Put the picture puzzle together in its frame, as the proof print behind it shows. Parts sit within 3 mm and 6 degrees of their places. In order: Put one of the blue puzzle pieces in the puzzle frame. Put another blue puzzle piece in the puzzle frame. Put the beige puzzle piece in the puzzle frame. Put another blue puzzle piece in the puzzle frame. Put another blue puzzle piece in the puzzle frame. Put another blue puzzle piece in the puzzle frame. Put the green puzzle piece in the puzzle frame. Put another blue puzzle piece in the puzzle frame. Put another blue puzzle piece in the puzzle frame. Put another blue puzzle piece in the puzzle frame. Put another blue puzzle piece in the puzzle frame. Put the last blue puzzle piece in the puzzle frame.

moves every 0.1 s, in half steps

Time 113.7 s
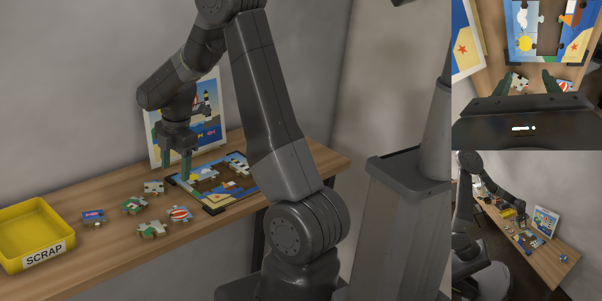C530 R475696555499600502573502432064e504567500

R428500430499480501500
R432508432497482500500
R439514437497482500500
R451520450497486500500
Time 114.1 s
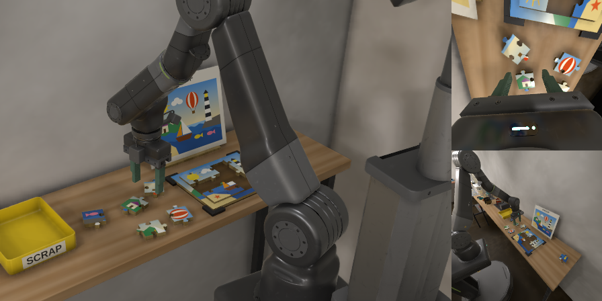C530 R460697540499600501582501443064e497567493

R465522464499490499500
R480522478500494500500
R491518490
R500510497
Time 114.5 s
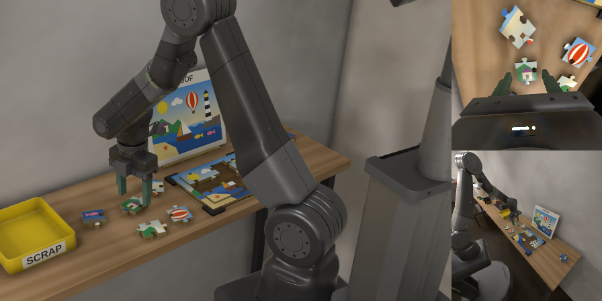C530 R454702535500600501585500447064e492570492

R501502499
hold
hold
R503502500
R503506500
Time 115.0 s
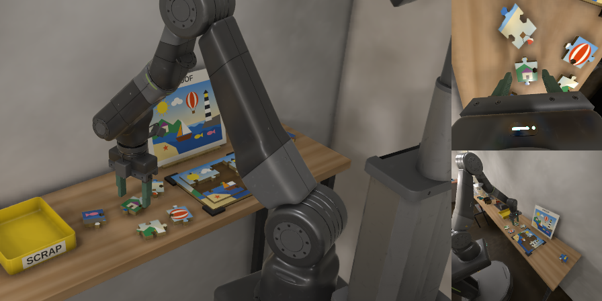C530 R454703535500600501585501447064e491570493

R503510500499498499500
R501510499
R501508499
R501506499
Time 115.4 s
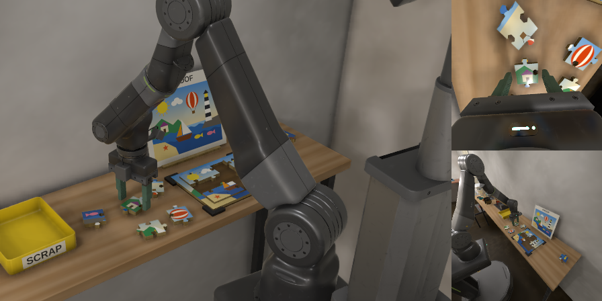C530 R454705535500600500585500448064e490572494

R503504500
R503502500
hold
R503500497501500501477
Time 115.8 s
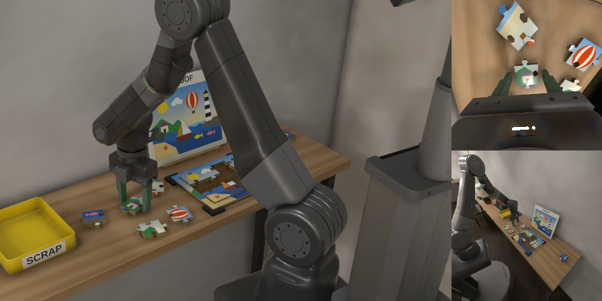C530 R454706535500600500585500448064e489572494

hold
R501498499
hold
hold
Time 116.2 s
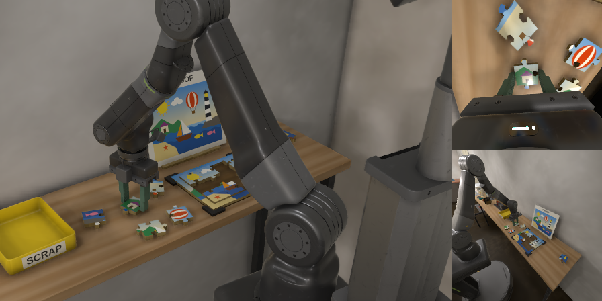C530 R454706535500600500585500448047e489572494

hold
hold
R501498499499500501493
R501498499499500501504
R503498500500500500500
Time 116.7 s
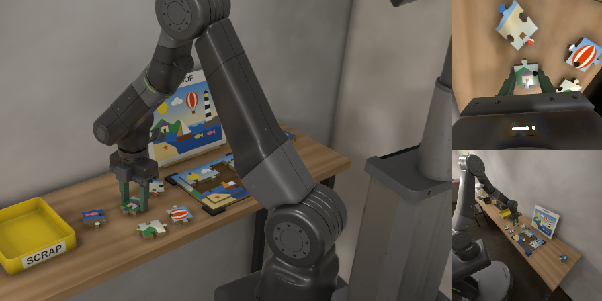C530 R454706535500600500585500448047e489572494

hold
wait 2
R501484499
R507470502500496500500
R529460515500476500500
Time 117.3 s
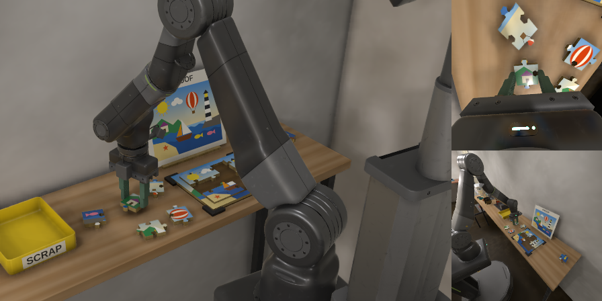C530 R455703535500600500586500449047e491570493

R554458527501454501500
R574464539503436503500
R588474545503426500500
R592486550503420497500
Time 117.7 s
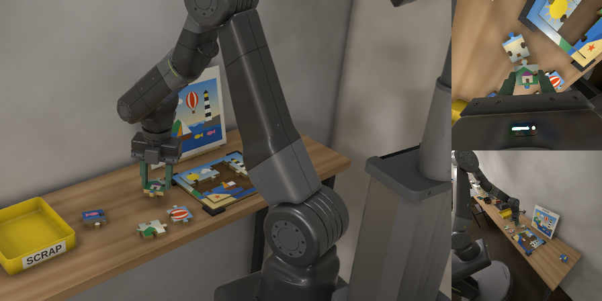C530 R469696543498600501600502491047e503565494

R591494548503418497500
R588504545500422497500
R581510540499430499500
R566518532499442499500
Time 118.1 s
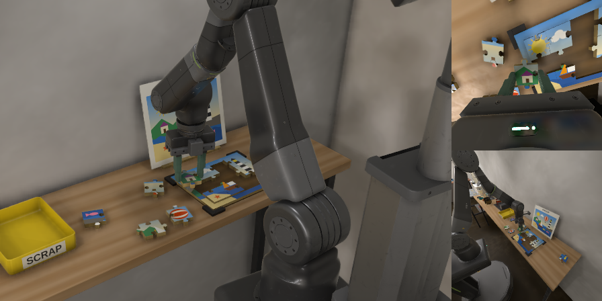C530 R486696552499600500591501541047e510565501

R548522524500456497500
R529522515500474497500
R514518507500488500500
R506510500
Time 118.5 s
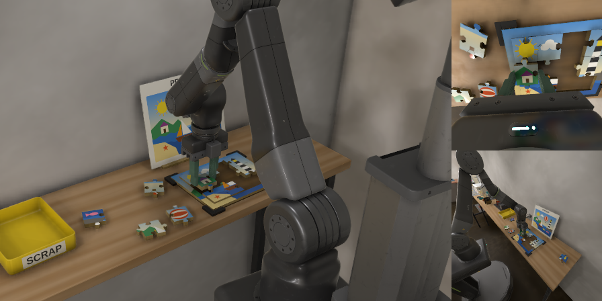C530 R495701557499600499576501565047e511567506

hold
hold
hold
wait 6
R501500499501498499500
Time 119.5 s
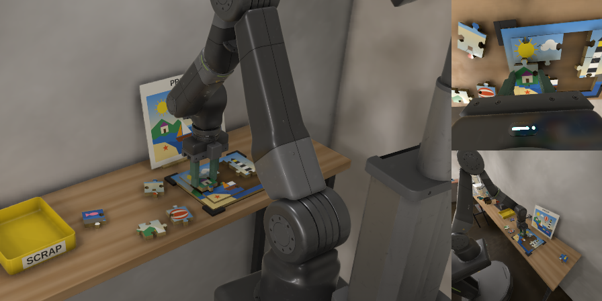C530 R495702557499600499576501565047e511567507

hold
R501502499
R501504499
R501506499
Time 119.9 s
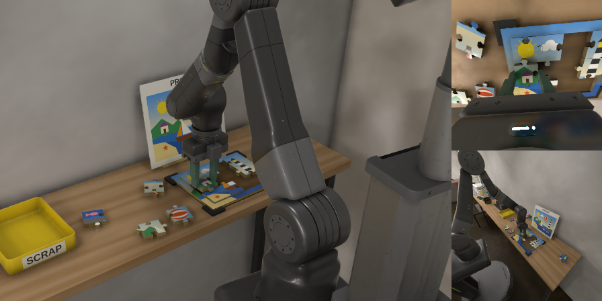C530 R495702557500600500576500566047e511568507

R500506497
R500508497
R501508499
R500506500
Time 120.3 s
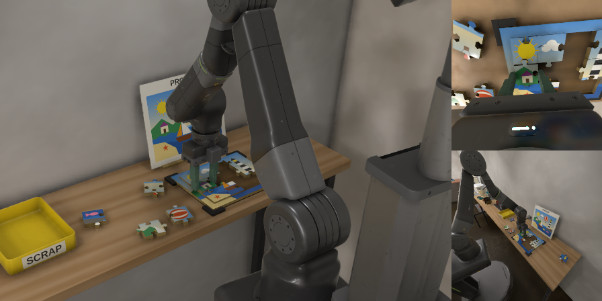C530 R495704557500600500576500565047e510568508

R500506500500502500500
hold
hold
hold
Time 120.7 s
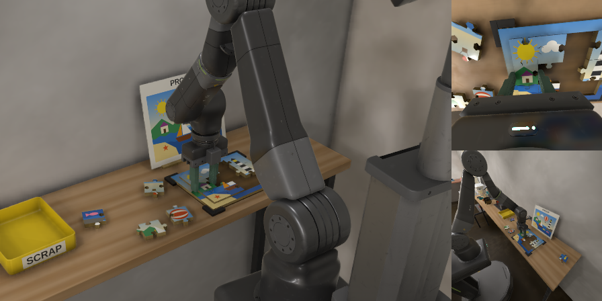C530 R495705557500600500576500565047e509569509

R500500497501500501510
R500500497500500500508
hold
hold
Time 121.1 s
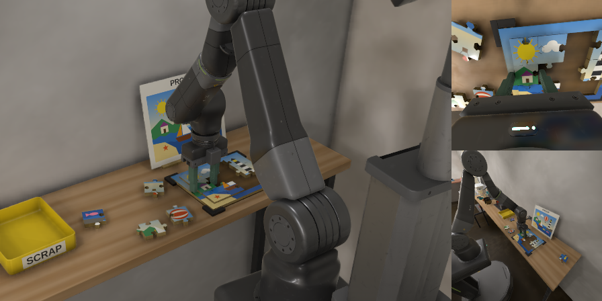C530 R495705557500600500576500565055e509569509

hold
R501498499
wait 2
R501484499
R499470493501500501509
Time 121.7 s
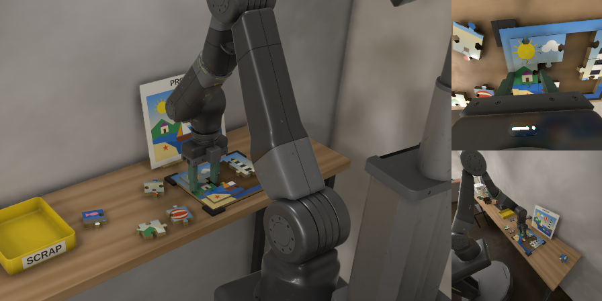C530 R495703557500600500576500565055e510568508

R490462471501504501500
R479460449500510500500
R468470427500516500500
R464484414500518500500
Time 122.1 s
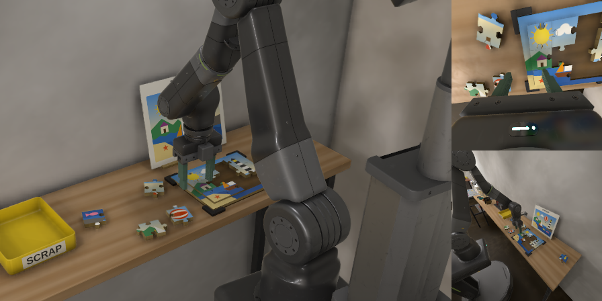C530 R490697547500600500580500559064e512563498

R466500413500518500500
R467510420497516500500
R473518436499512501500
R483524454499508501500
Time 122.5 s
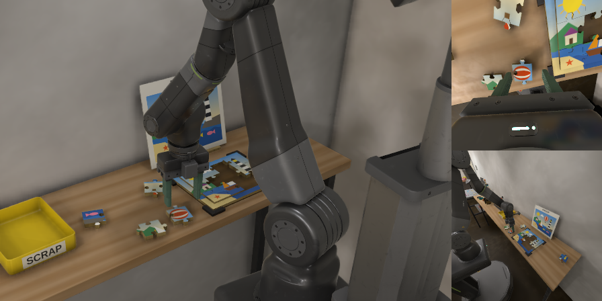C530 R483699529500600500587500549064e508561489

R490522474500506500500
R495518488
R499510496
hold
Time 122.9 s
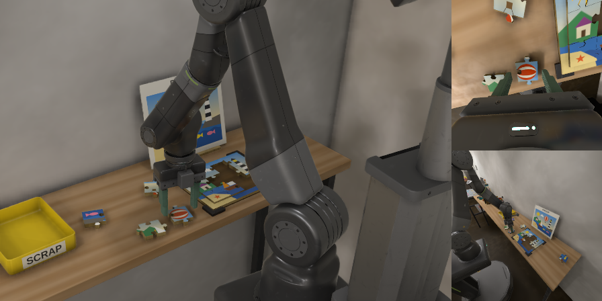C530 R482703527500600500588500547064e505563489

hold
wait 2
R501504499
R503508500
R503510500
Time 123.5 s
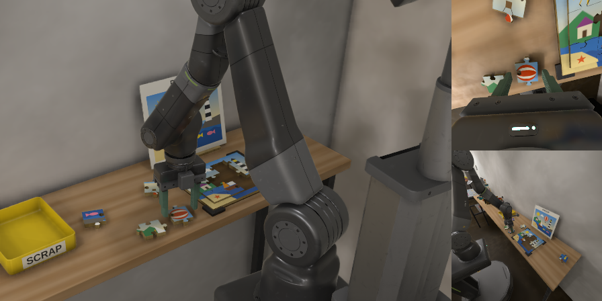C530 R482703527500600500588500547064e504563490

R503510500
R501510499
R501508499
R501504499
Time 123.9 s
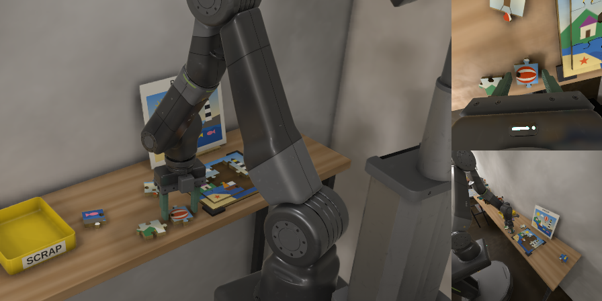C530 R482706527500600500588500547064e502564491

R501502499
hold
R501500499499500501477
hold
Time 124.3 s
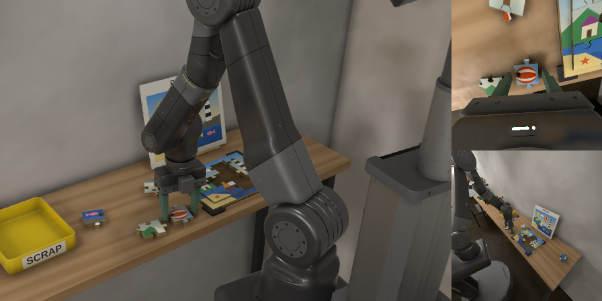C530 R482706527500600500588500547064e502564492

hold
hold
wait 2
R500498500500500500493
R500498500500500500504
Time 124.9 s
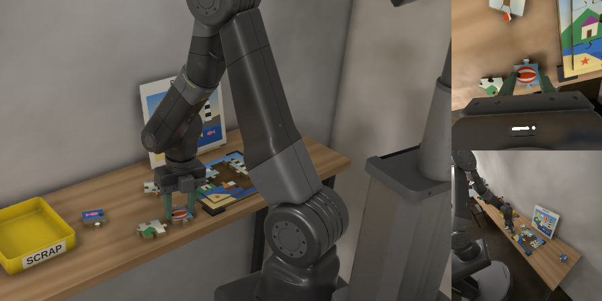C530 R482706527500600499588501547047e502564492

hold
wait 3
R503484500500498500500
R505468506500494500500
R515458529503472500500
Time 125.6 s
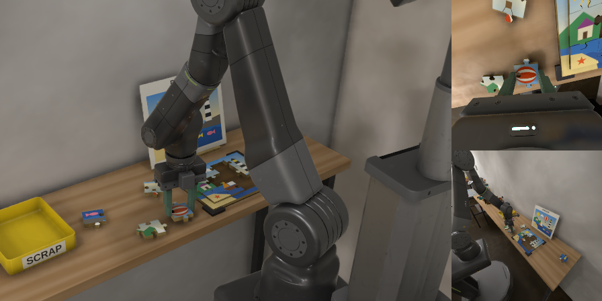C530 R482704527500600499588501548047e505563490

R526456560504446502500
R535464582507426502500
R540474593511416504500
R542484596514412501500
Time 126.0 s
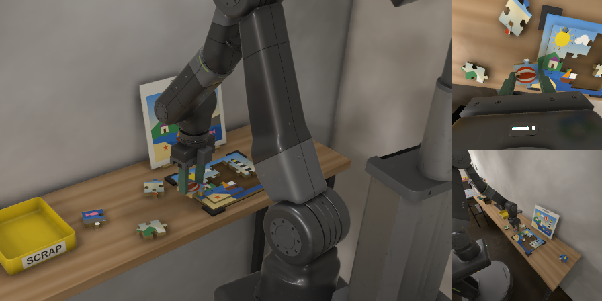C530 R488696541498600503559499581047e513561493

R544490598513410497500
R543496598506408492500
R544502595498410489500
R543508591494414490500
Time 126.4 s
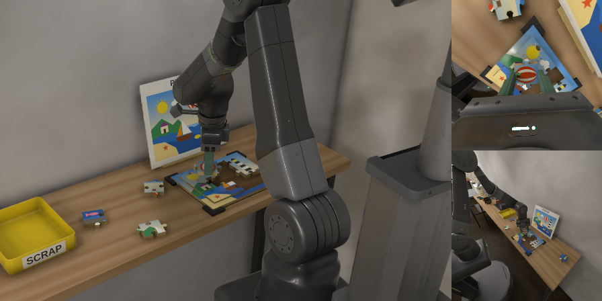C530 R497694563497600506495494600047e516565505

R539514583492418491500
R533522567495432494500
R525526550497450497500
R514524528499470499500
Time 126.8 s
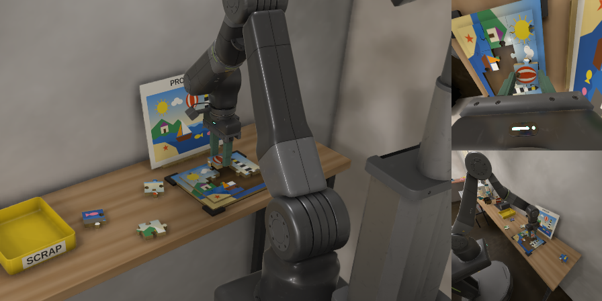C530 R505699580501600500441501581047e516572518

R505518512500486500500
R503510503
hold
hold
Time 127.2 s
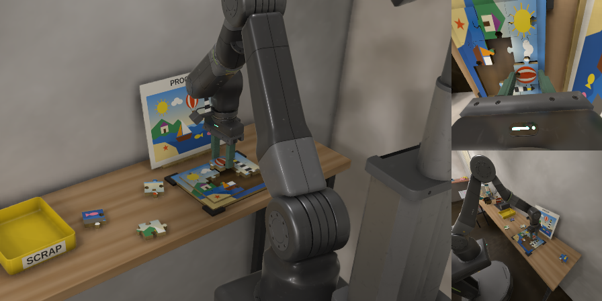C530 R506702582501600500436501577047e516574521

hold
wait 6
R499500499500498500500
hold
R500502500
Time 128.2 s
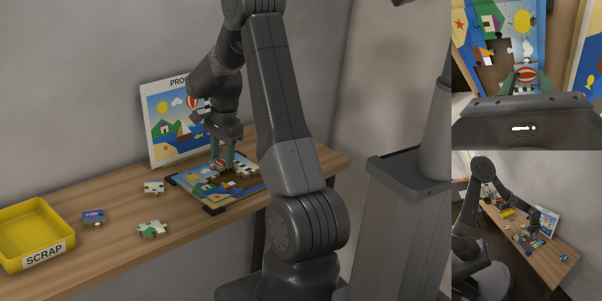C530 R506702582501600499435501576047e516575521

R500504500501500501500
R500506500
R500506497
R500506497
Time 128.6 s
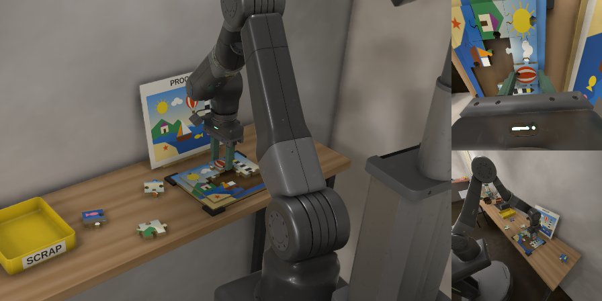C530 R506703582500600500435500576047e516575522

R500508497
R501508499
R501506499
hold
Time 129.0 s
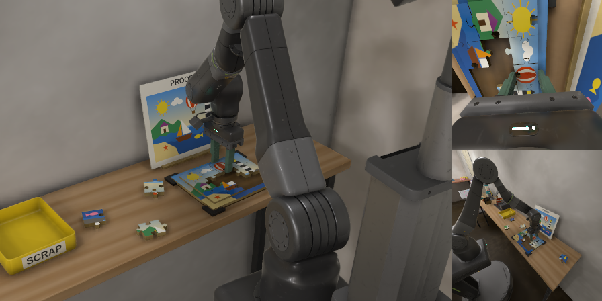C530 R506705582500600500435500576047e515576523

hold
hold
R499498499500500500510
R499498499500500500508
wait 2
